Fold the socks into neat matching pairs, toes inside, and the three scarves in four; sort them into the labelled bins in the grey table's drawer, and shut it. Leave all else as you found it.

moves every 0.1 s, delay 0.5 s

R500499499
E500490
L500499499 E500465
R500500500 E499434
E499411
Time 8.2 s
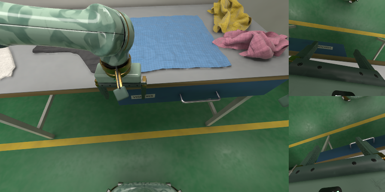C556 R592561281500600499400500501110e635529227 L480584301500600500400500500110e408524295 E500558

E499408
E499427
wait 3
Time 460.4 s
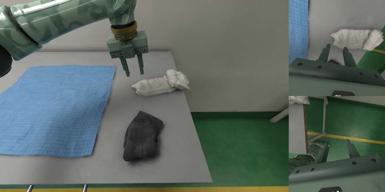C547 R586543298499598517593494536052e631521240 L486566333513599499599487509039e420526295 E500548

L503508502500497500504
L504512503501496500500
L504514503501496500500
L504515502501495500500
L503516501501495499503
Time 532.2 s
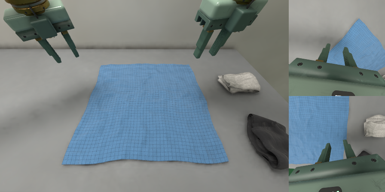C549 R538544322499599514597497526038e600505278 L438549327500599514587493550040e385517276 E500550

R501500504500506501500 L501500503500497500500
R501500505500507501500 L501500504500496499500
R502500506500507501500 L502500504500496499500
R501501506499508501500 L502500505500496500500
R501501506499509501500 L502501506500495500500
R502501507500510501500 L502501506500494499500
R502502508500510501500 L502501506500494499500
R501502508500511501500 L503501507500494499500
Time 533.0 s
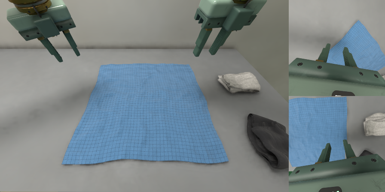C549 R539544325500599514599498516038e599506279 L439549329500599514584493554040e386516277 E500550

R501503508500511501500 L503502507500494499500
R502503509500512501500 L502503507500494499500
R502503509499512502500 L502503507500493499500
R502504509499512502500 L503503508500493499500
R502505509500513501500 L503504508499493499500
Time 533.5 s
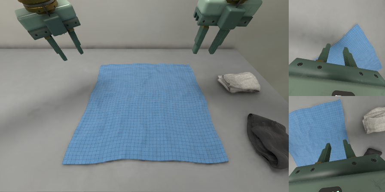C549 R540546329500599513600500497038e598507280 L440550333499599513577492563040e389516279 E500550

R502505510500513501500 L503504508499493499500
R501505510500513502500 L503504508500492499500
R502506510500513502500 L503505508500492499500
R502507510499513501500 L503505508500493499500
R502507510499514501500 L503505508500493499500
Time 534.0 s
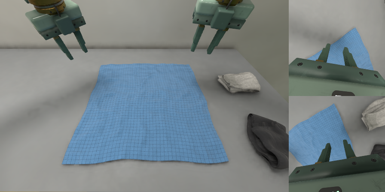C549 R541548335501599513596503473038e596509282 L441553338500599512568491573040e392517282 E500550

R502507510500514502500 L502506509500492499496
R502507510500514502500 L503506509500492499500
R502507511499514501500 L504506508500492499500
R502507511499514501500 L503506508500492499500
R502508510500514502500 L502506509500492499500
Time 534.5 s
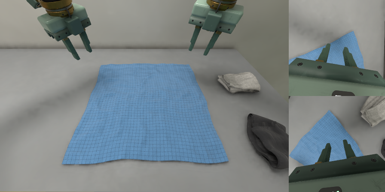C549 R542552340501599511586505449038e593512285 L443556342500599511557491582040e396517284 E500550

R502508510500514502500 L503506509500493499500
R502508510499513501497 L503507508500493499500
R501508510499513501500 L503507508500492499500
R501508509499513501500 L502507508499492500500
R502509509499513501500 L503507508499493500500
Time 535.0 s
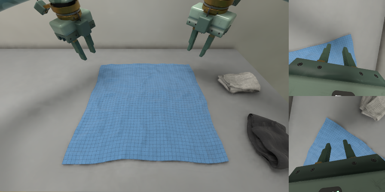C549 R543557347500599511569507428038e591515288 L445560348500599511543490590036e400519287 E500550

R502510509499513501500 L503508507499493499500
R502510509499513501500 L502508507499493499500
R502510508499512501500 L502508507499493500500
R501510508499511501500 L503509507499493500500
R501511508499511501500 L503509506499494499500
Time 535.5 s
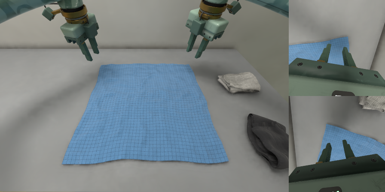C549 R543562352501600509548507413035e587519290 L446564353499600509529492595036e404521290 E500550

R501511507499511500500 L502509506499494499500
R501510506499510500500 L502509506499494500500
R502510506499510501500 L502508505499494500500
R501510506499509501500 L502508505500495500500
R501509506499508500500 L502507505500495500500
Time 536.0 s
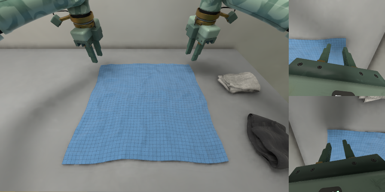C549 R544568357500600506527506404035e583523293 L447569357500600506517494598036e409523293 E500550

R501508505499508500500 L502507504499495499500
R501507505500508501500 L502506504499496499500
R501506504500506501500 L501505503500497500500
R501504502500503500500 L501503501500498500500
L500500500
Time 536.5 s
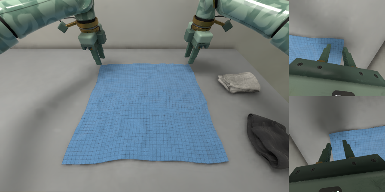C549 R545574361501600504509504400035e579526295 L449574360499600505506495600036e414525295 E500550

hold
R500498499500500500500
hold
R499500499 L500500499
R499505498499500500500 L501505498499500500500
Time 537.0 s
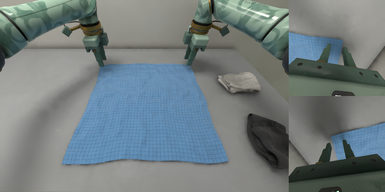C549 R545577363500600504500504400035e577528295 L449577362500600503500497600036e417527295 E500550

R500509497498500500500 L501509497498500500500
R500511497497500500500 L501511497498500500500
R499510496 L501511497498500500500
R499506497499500500500 L501506497
L500501498
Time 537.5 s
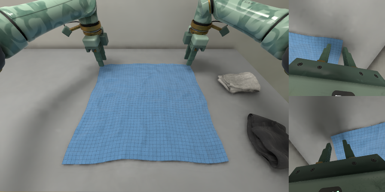C549 R545578363500600503500503400035e576529296 L449578362500600503501497600036e417528296 E500550

hold
hold
hold
R500500499 L500500499
R500501499 L500502499
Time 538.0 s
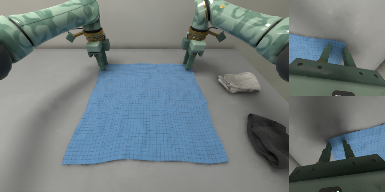C549 R545582362500600500499500400035e576531296 L450582361500600500501500600036e417530296 E500550

R500502499 L500502500
R500503500 L500502500
R500502500 L500502499
R500502499 L500502499
R500502499 L500502499
R500503499
hold
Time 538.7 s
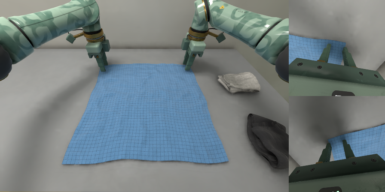C549 R545583362500600500500500400035e576532296 L450583361500600500501500600036e417531296 E500550

R500503499500500500495 L500503499500500500494
hold
R500503498499500500496 L500502499500500500496
L500502498
R500503498500500500496 L500502498500500500496
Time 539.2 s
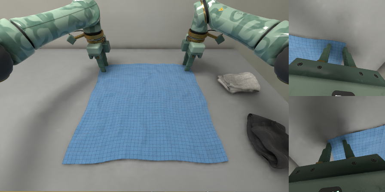C549 R545584362500600500500500400035e576532296 L450584361500600500501500600036e417531296 E500550

L500503498
R500502498500500500495 L500502498500500500496
R500502497 L500502497
R501503497499501500496 L500502498500500500495
L500502497
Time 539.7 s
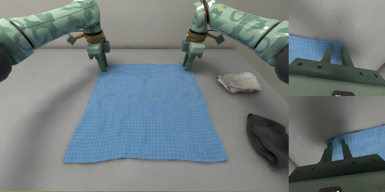C549 R545584362500600500500500400024e577532296 L450584360500600500501500600024e416531296 E500550

R500502497500500500494 L500503498500500500497
R500503497 L500502498
R501503497 L500502498
hold
R500500500500500500500 L500500500
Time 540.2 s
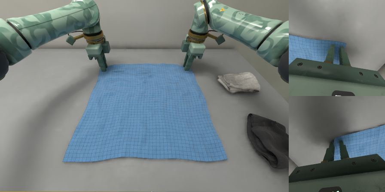C549 R545584361500600500499500400017e578532296 L450584359500600501500499600015e415531296 E500550

hold
R500500500
hold
hold
R500500500500500500494 L500500499500500500494
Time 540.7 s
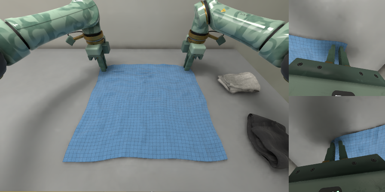C549 R545584360500600501500501400012e579532295 L450584359500600501500499600012e415531295 E500550

R500500500500500500494 L500500500500500500494
L500500500500500500494
L500500499500500500495
hold
hold
hold
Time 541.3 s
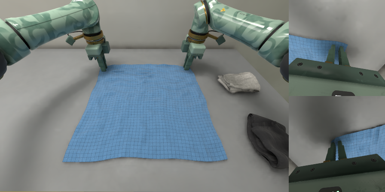C549 R545584360500600500500500400009e578532295 L450584359500600500500500600002e415531295 E500550

hold
L500496500500500500516
L500493500500500500540
L500494501500500500530
hold
L500499501
hold
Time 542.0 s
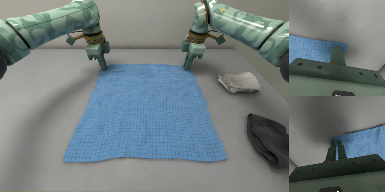C549 R545584360500600500499500400009e578532295 L450583359500600500500500600012e415530295 E500550

hold
hold
R500496499500500500516 L503500499500501500505
R500493498500500500540 L505500498499501500508
R500494495500500500540 L504500498
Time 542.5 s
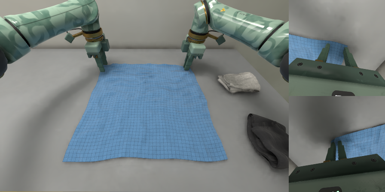C549 R545584360500600500499500400008e578532295 L450582360500600500500500600042e416530295 E500550

R500497493500500500512 L503500499
R500498495 L501500499
hold
R500499499
hold
hold
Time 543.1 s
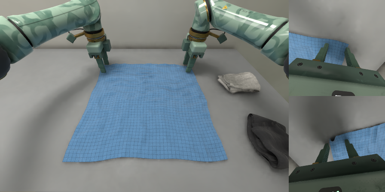C549 R545582359500600500499500400050e580531295 L451582359500600499501501600050e417530296 E500550

hold
hold
R500502499 L500502500501499500500
R499505499499500501500 L500503500
L500502499
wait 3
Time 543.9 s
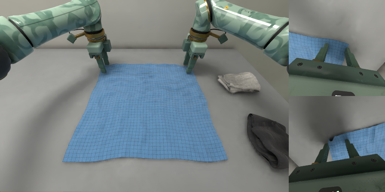C549 R545582358500600500499500400050e581531295 L451583359500600500501500600050e417530296 E500550

R501500500
R501501499 L500501500
R500502499 L500502499
R500503500 L500503499
R500504500
hold
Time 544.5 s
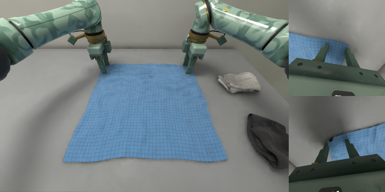C549 R545584358500600499499499400050e580532295 L451584359500600500500500600050e416531296 E500550

hold
hold
hold
hold
R500503500
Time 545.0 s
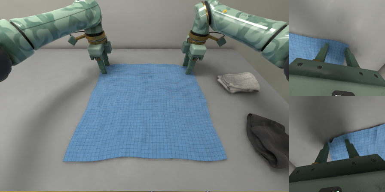C549 R545584358500600500499500400050e581532295 L451584360500600500500500600050e417531296 E500550

hold
R500503499500500500493 L500503499500500500493
hold
R500503498499499500494 L500503499500500500495
L500503499
R499504498500500500496 L500503498500500500494
hold
R500503497499500500494 L500503498500500500497
hold
R500504498500500500496 L500503498500500500494
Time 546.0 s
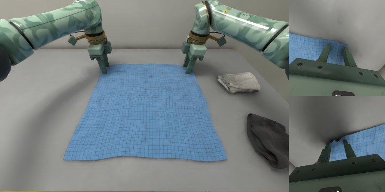C549 R545584358500600500500500400039e581532295 L451584359500600500500500600039e416531296 E500550

R500503497 L500503497
R500503497499500501495 L499503498500500500497
R500504497
R500504498500500500495 L500503498500499500494
R500503497 L500503497
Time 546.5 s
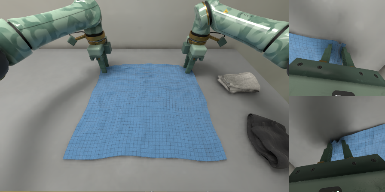C549 R545584357500600500500500400026e582532294 L451584358500600500501500600024e415531296 E500550

R500504498499500500495 L500503498500500500497
R500504497 L500503498
L500503498
R500503498
hold
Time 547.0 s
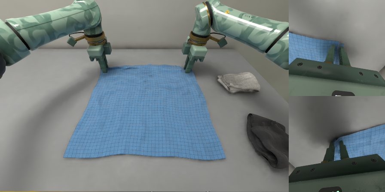C549 R545584356500600501500501400016e583533294 L451584357500600501500499600015e414531295 E500550

hold
R500503498499501500494 L499503499499500500494
R500503498499501500494 L499503499499500500494
R500503499500500500500 L500503499500500500500
hold
hold
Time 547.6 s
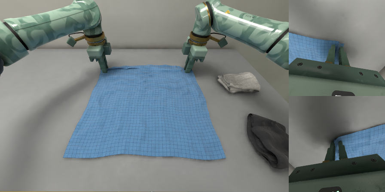C549 R545584356500600500500500400011e584533294 L451584357500600501500499600012e413531295 E500550

hold
hold
hold
hold
hold
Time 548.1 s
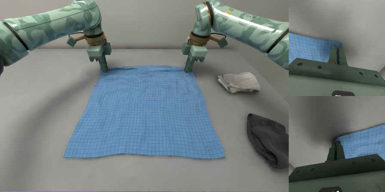C549 R545584356500600500500500400003e584533294 L451584357500600501500499600004e413531295 E500550

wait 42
R501498498 L499498497
R501493497 L498493496499500500500
R501487496 L497487495499500500495
R501483495500500499500 L498484493
R501482493 L499483491
R501483491501500500500 L499483489501500500500
R501482487 L499482487
R500482485501500500500 L499482486501500500500
R500482484502500500500 L500483485502500500500
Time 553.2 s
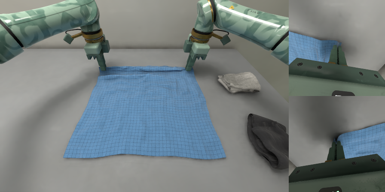C549 R545579354500600500500500400003e585530293 L451579354500600500500500600002e411528294 E500550

R500484483502500500500 L500484484502500500500
R500484483502500500500 L500485483502500500500
R500486483502500499500 L499486483502500500500
R500487483502500499500 L499487483502500500500
R500488483502500500500 L500488483502500500500
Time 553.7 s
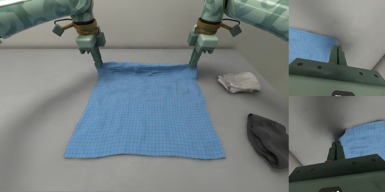C549 R545570347500600503499503400003e591525290 L451570348500600503500497600002e405522290 E500550

R500490483 L500490484
R500491484501500500500 L500491485501500500500
R500492487502500500500 L499493486502500500500
R500494489 L500494488
R500497493 L500496493
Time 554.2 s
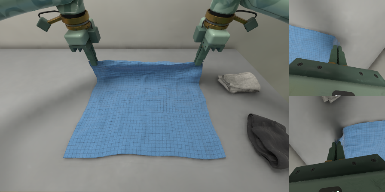C549 R545562338500600508499508400003e598522285 L450563339500600508500492600002e398517286 E500550

hold
hold
hold
hold
hold
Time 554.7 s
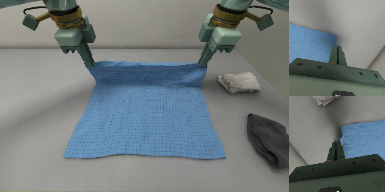C549 R545559332500600510499510400003e601521283 L450559332500600510500490600002e394515283 E500550

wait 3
B493500500
B479500500
B464500499
B455500499
B455501499
B464501499
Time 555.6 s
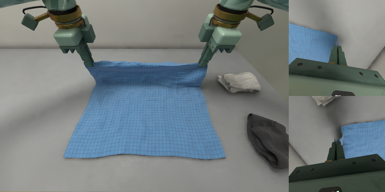C549 R545559332500600509499509400003e601520282 L450559332500600509500491600002e394514282 E500550

B480500500
hold
hold
hold
hold
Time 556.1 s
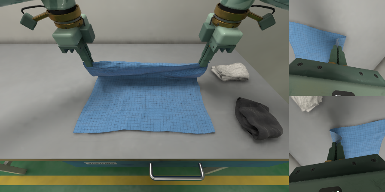C549 R545559332500599510499510401003e601521282 L450558332500599510500490599002e394515282 E500550

hold
hold
hold
hold
R499500495 L499500495
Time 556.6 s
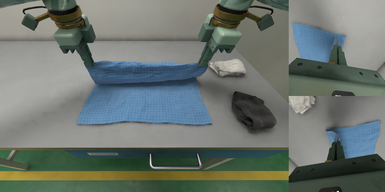C549 R545559332500600509499509400003e601520283 L450559332500600509500491600002e394515283 E500550

R498501490 L498501490
R498501487 L498501487
R498502485 L498502485
R498503484 L498503484
R498503484 L498503484
R498504483 L498504483501500500500
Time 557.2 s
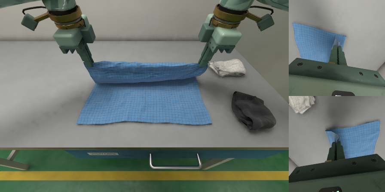C549 R545560331500600510499510400003e602521282 L450559331500600510500490600002e393515282 E500550

R498506482 L498506482
R499507481500500500500 L499507482
R500507481 L500507482
R500508482 L500508481
R500510482 L499510481
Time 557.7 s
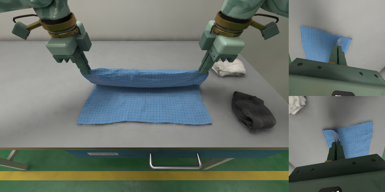C549 R543561323500600510499510400003e605523280 L449561323500599510500490599002e388515278 E500550

R500512482 L499512483
R500512483 L500512484
R500512484 L500512484
R500512485 L500512485
R500512487 L500512486499500500500
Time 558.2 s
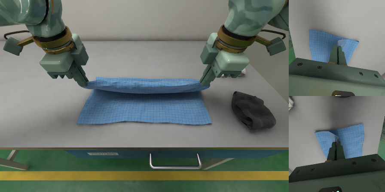C549 R543566313500599510499510401003e609526278 L449566313500599511500489599002e383517275 E500550

R500512488499500499500 L500512488498500500500
R500512489498500499500 L500512489498500500500
R500511490498500500500 L500511490498500500500
R500510491498500500500 L500509492
R500508493 L500508494499500500500
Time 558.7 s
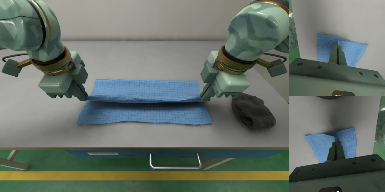C549 R543573304499599510499510401003e612531276 L449573305500599511500489599002e381520273 E500550

L500505496
hold
hold
hold
R500500498500500500510 L499500498500500500511
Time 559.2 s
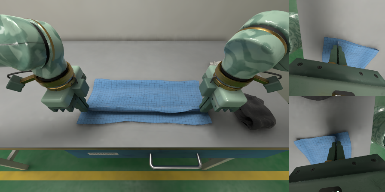C549 R543579299500600507499507400003e613534275 L449579300500600508500492600002e380523273 E500550

R500501496500500500514 L499500496500500500514
R500501495 L500501495
R500501496500500500506 L500501496500500500507
R500501496 L500501496
R500501495500500500507 L500501495500500500507
R500500495 L500500495
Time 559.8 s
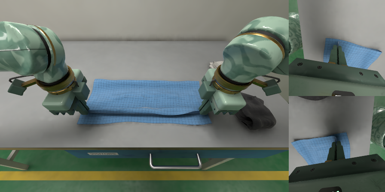C549 R543580298500600507500507400017e613535275 L449580298500600507500493600016e380523273 E500550

R500500496 L500500496
L500500497
hold
hold
hold
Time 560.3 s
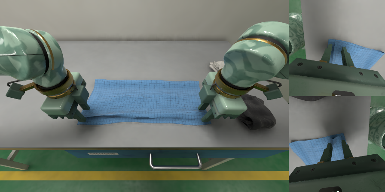C549 R543581296500600507500507400030e613535274 L449581296500600507500493600030e379523272 E500550

R500500499496500500500 L500500500497500500500
R500501499493500500500 L500500500493500500500
R501501499491500501500 L500501500491500500500
R501501499490500501500 L500501499490500500500
R500500498490500500500 L500500499490500500500
R500500498492499500500 L500500499492500500500
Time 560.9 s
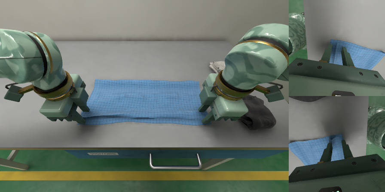C549 R543581295500600506500506400030e613535275 L449581295500600506500494600030e379523273 E500550

R500500499495499500500 L500500499496500500500
L500499499
hold
hold
hold
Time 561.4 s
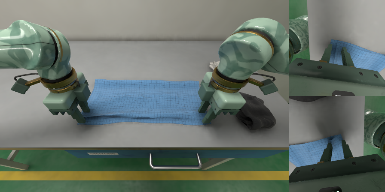C549 R543582295500599488500488401030e611536276 L449582295500599489500511599030e382523275 E500550

L500500500500500501500
hold
hold
R500500499
R500501499 L500500499
hold
